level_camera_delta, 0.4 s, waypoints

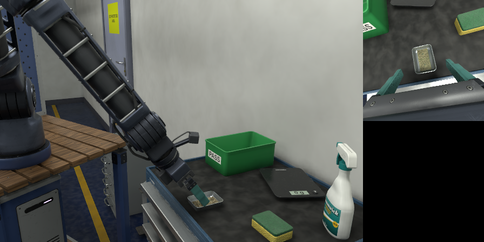R 31 419 754, 52 82 25, 43 0 -90, 110. Camera 473, 0 29 96, 100 0 0

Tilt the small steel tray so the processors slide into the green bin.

R516524508500500500482
